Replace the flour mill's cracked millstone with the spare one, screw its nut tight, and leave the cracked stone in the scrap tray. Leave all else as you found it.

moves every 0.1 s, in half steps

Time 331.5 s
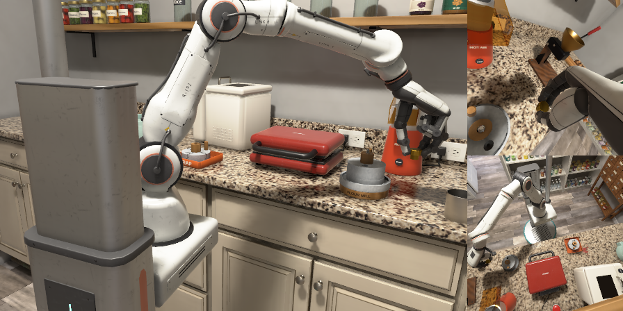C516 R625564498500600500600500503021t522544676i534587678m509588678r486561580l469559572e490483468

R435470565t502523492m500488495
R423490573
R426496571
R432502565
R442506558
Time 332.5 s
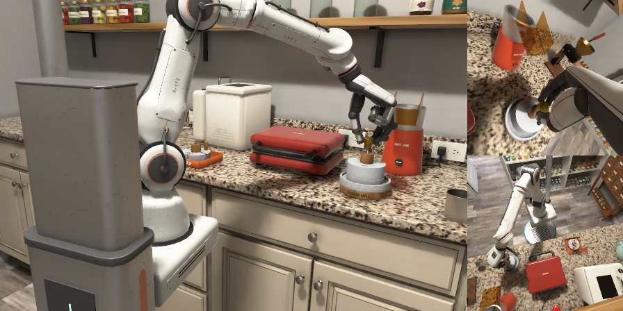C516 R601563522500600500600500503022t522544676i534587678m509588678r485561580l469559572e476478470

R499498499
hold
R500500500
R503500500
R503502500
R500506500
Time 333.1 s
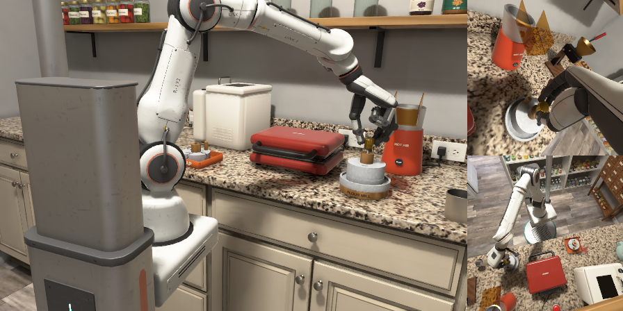C516 R601563522500600500600500503022t522544676i534587678m509588678r485561580l469559572e477479471

R499508499
R499506499
R499506499
R497508500
R497510500
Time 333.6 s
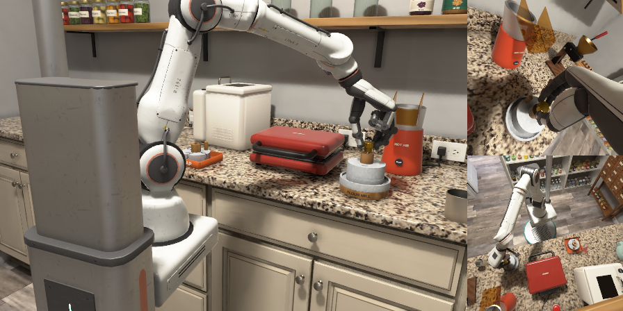C516 R601566522500600500600500503022t522544676i534586678m509587678r485561580l469559572e477479471

R497506500
Rt503526492m499488495
R500498500
hold
hold
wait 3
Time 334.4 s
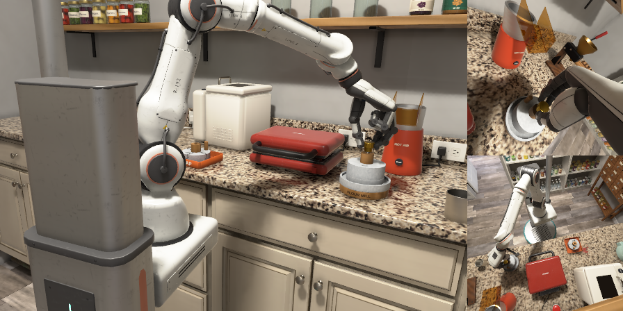C516 R601566522500600500600500503021t522544676i534586678m508587678r485561580l469559572e477479471

R499498501500510500500
R499500501500522500500
R499500501500532500500
R499500501500536500500
R500500500499534501500
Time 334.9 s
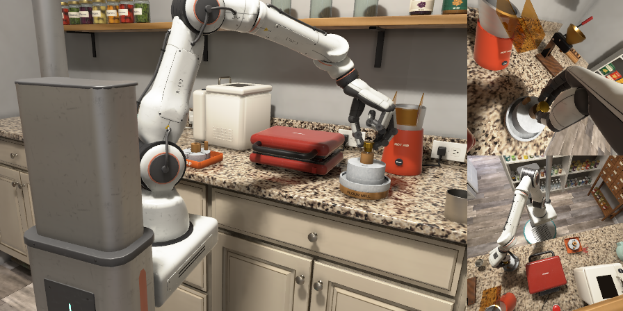C516 R601566522500600501598500479021t522544676i534586678m508587678r485561580l469559572e479479473

R499500501499528501500
Rt503524492
R499500501500504500500
hold
hold
R500500500500502500500t502513497i499494499m500494498
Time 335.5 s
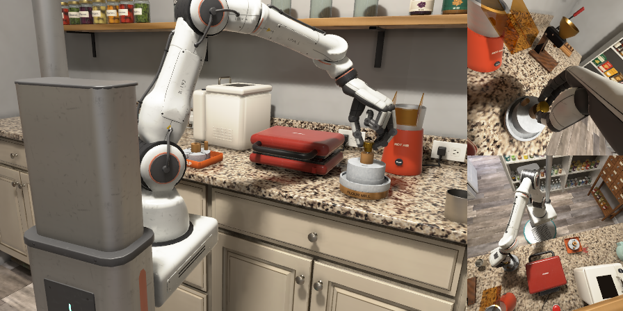C516 R601566522500600500595500469021t521544676i534586678m508587678r485561580l469559572e481480475

Rt500499500i500499500m500499500
R499500501500502500500i500501500m500501500
R497500500t500499500i500502500m500502500
R497500500500502500500t500499500i500503500m500503500
Rt500498500i500503500m500503500
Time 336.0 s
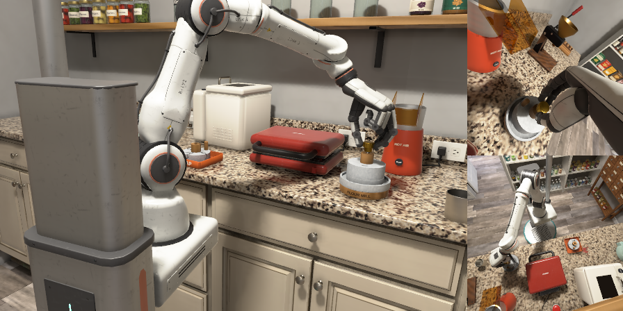C516 R601566522500600500595500467027t521541676i534589678m508590678r485561580l469559572e481481476

R499498499500502500500t500494500i500507500m500507500r500497504l501498503
R501498499500502500500t500495500m500505500r501495505l501497505
R510498496500502500500t500498500r500498508l501497508
R521498493i500502500r500499505
R527498504r500500504l500500504
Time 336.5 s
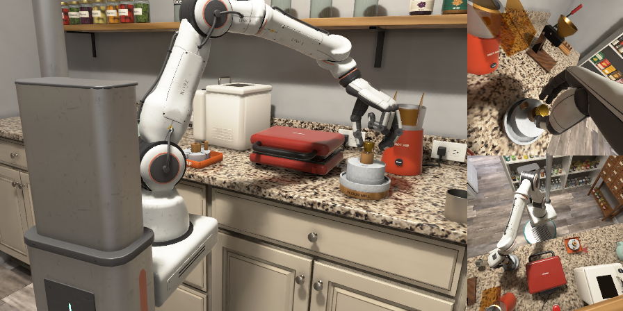C516 R604566522500600500594500466041t520533677i534596678m509596678r486557588l469556580e483481476

R522498521t501504500r500500503l501500502
R484500540t503508499r500500503l501500503
R447500546t502509499r500500503
R454496519t501503499r500500503l500500502
R483498480t500499500
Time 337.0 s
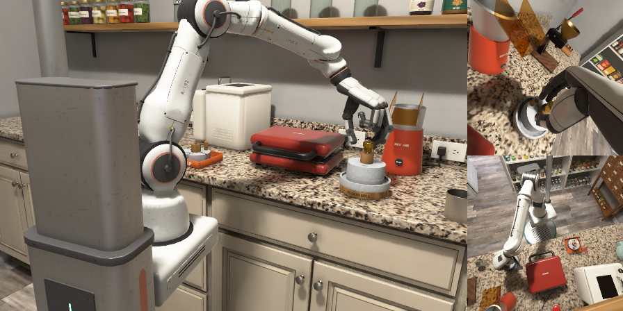C516 R600566529501600500594499466039t522539676i534596678m510602680r486557593l470556584e482481478

R492502462m500494498r500500502
R485502461m499492498
R481500465m499490497
R482500466m499490497
R478500468m500492497
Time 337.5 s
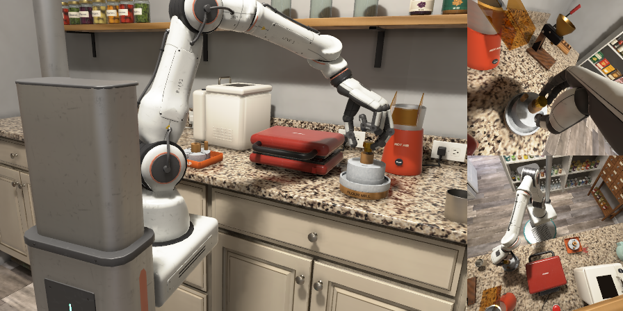C516 R598566521501600500594500466040t522537677i535603679m509595677r486557594l469556584e477479474

R478502471i498492499m500498500
R519502480i498489498m500503501
R564500492i498488498
R555500512m500503501
R520500531i500501500
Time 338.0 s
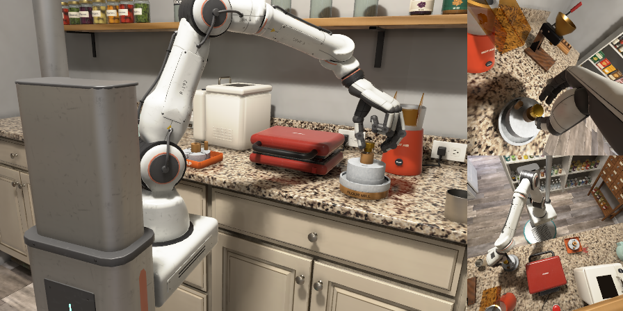C516 R604566519499600500594501466041t516531677i533592677m509596678r486557594l469556584e482481475

R511498538t504505500i501503501
R516500538t507508500
R487500543t506510499
R448500545t504510499i500501500
R452496518t500502499
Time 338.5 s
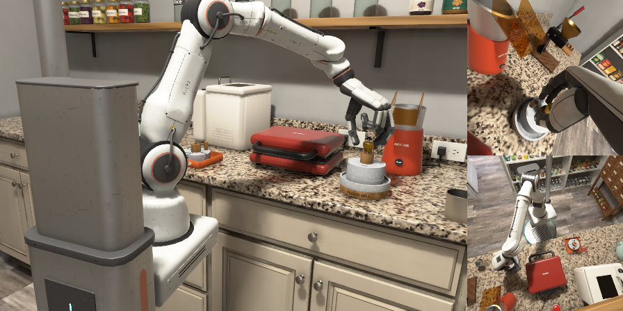C516 R600566530500600500594500466037t523540677i534596678m509600679r486557594l469556584e483482479

R481496482t499498500
R491500463t498497500
R485500461m499492498
R482500464m499490497
R482500466m499490497
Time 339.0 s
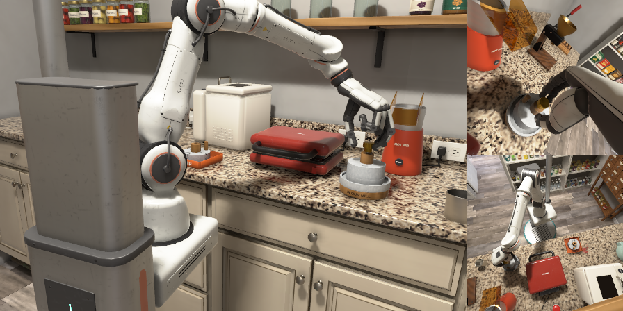C516 R598566523501600500594500466041t522537676i535600679m509599679r486557594l469556584e479480475

R478500468i499496499m500492497
R478502471i498492498m500498499
R518502478i498489498m500503501
R562502490i498488498m500504502
R555500512
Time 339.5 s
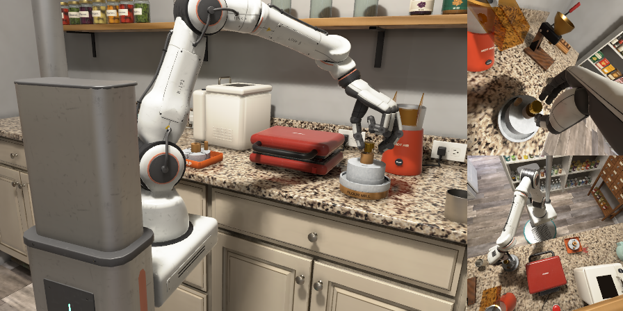C516 R602566517500600500594500466036t522537676i533594677m509595677r486557594l469556584e480480474

R520498531i500501500
R512498539t505505500i501503501
R519498538t508507500i501504501
R502500530t507510499
R478498523t504511499
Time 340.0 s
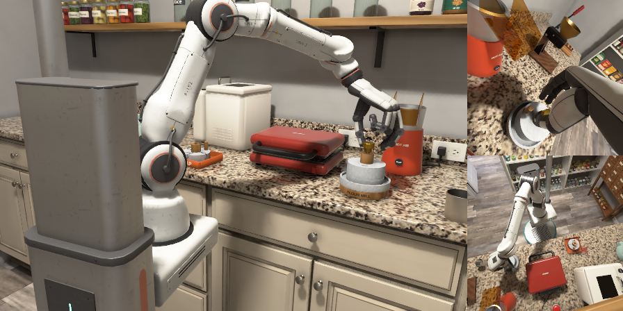C516 R605567526499600500594501466037t523538677i534596678m509596678r486557594l469556584e486483479

R475496515t500504499
Rt498499500
Rt498497500
hold
R494498500
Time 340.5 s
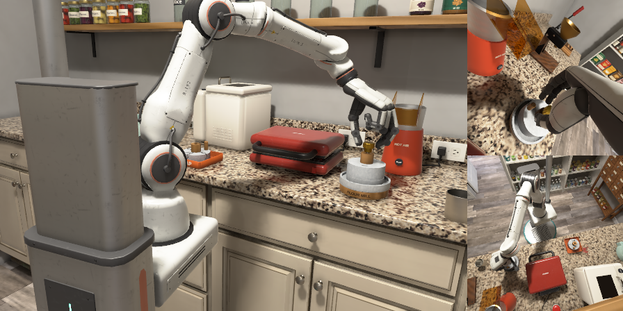C516 R603566528500600500594500466037t522537676i534596678m509596678r486557594l469556584e484482479

R480498512
R468498519
R476498502
R491500478
R491500463m499493498
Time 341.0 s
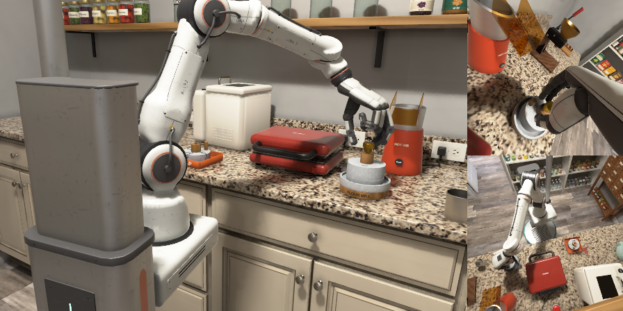C516 R600566528501600500594499467041t522537676i534596678m510602680r486557594l469556584e481481478

R484500462m499491497
R482500464m499490497
R482500466m499489496
R475500468i499496499m500491497
R478502471i498492499m500498500
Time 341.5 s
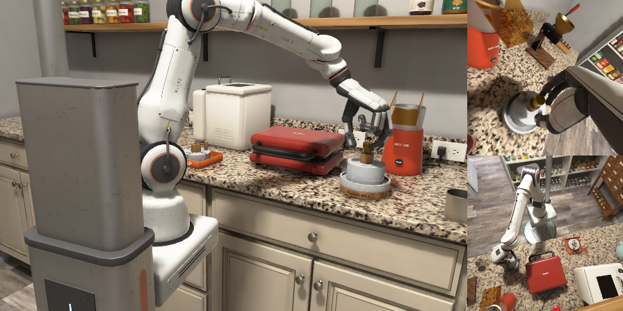C516 R597566520501600500594500466040t522537676i535605679m508592676r486557594l469556584e476479473

R521502478i498489498m500503501
R564502492i498488498m500505502
R554502513i500495499
R520500531i500501500
R513496538i501503501
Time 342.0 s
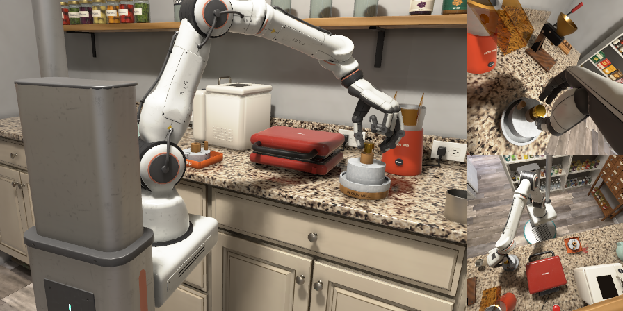C516 R604566520499600500594501466042t516531677i533593677m509596678r486557594l469556584e483481476

R518498539t507507500
R485500544t507510499
R447500546t504510499i500501500
R454496516t500502500
R483496480t498499500
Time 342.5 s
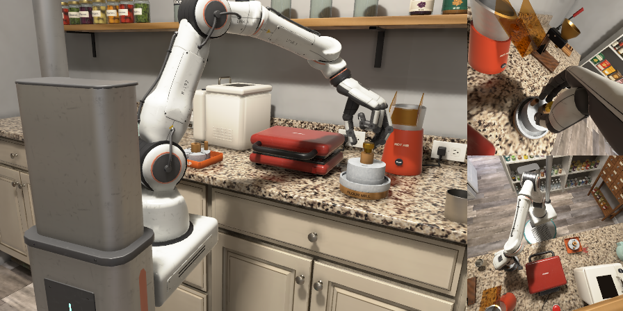C516 R600566529501600500594499466038t523539677i534596678m510602679r486557594l469556584e482482479

R491500461t498497500
R484500459m499492498
R482500464m499490497
R484500468m499490497
R478500468i499496499m500492497
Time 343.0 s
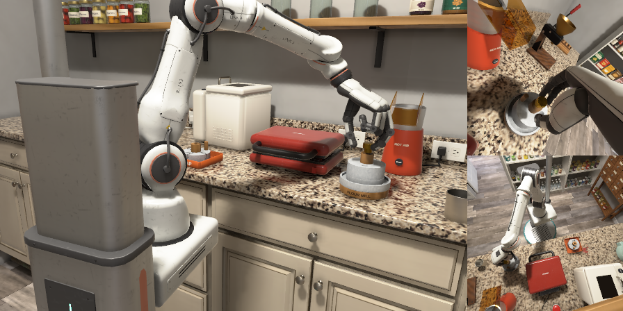C516 R597566520501600500594500467040t522537676i535603679m508593677r486557594l469556584e478479474

R478502471i498492499m500498499
R518502478i498489498m500503501
R562500490i498488498m500504502
R555500512
R520500531i500501500
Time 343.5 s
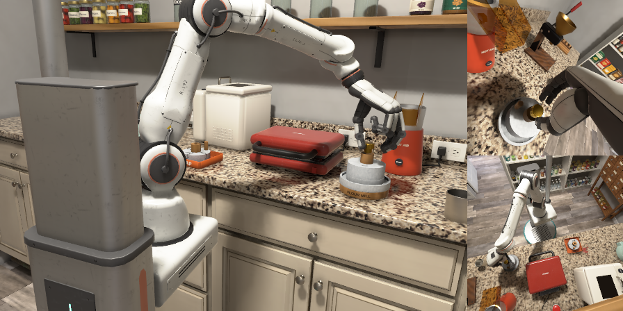C516 R604566519499600500594501466041t516531677i533592677m509596678r486557594l469556584e483481475

R511498538t504505500i501503501
R518500539t507508500
R488500541t506510500i501502501
R450500543t504510499i500501500
R454494516t500502499
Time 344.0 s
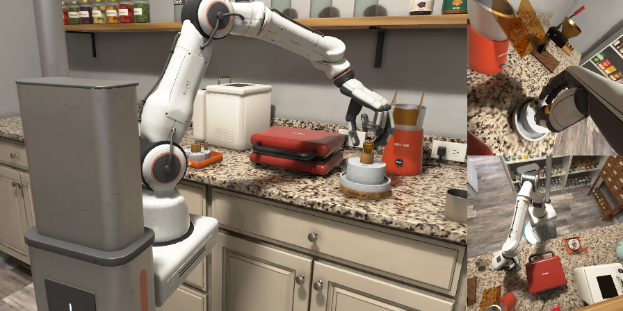C516 R600567530500600500594500466036t523540677i534596678m509599679r486557594l469556584e484482479

R483496480t499498500
R491500463t498497500
R485500461m499493497
R482500464m499492497
R485500466m500491497
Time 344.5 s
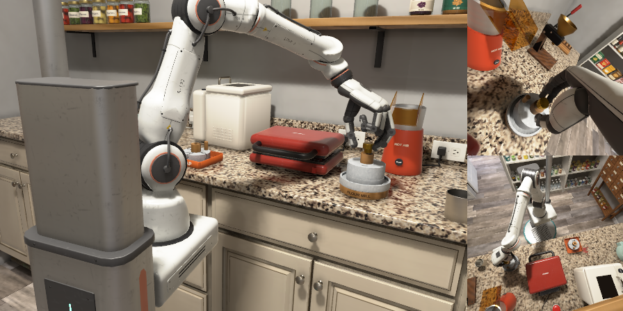C516 R598566522501600500594500467040t522537677i535601679m509597677r486557594l469556584e479480475

R478500468
R475500471i499494499m500499500
R498500482i499491499m500503501
R524500493i499489498
R524500498i499491498
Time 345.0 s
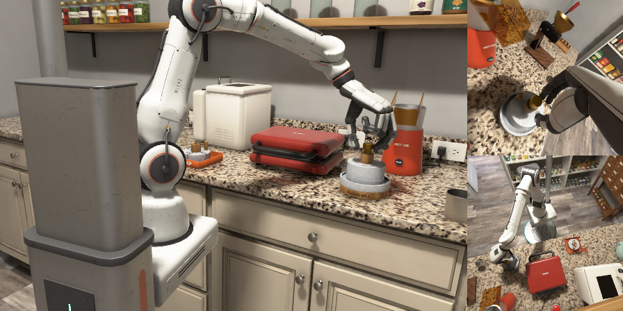C516 R599567517500600500594500466036t522537677i534594678m509596677r486557594l469556584e477479473

R508498500i499497499
Ri500502500
Ri500504501
R501500499i501504501
R520500497
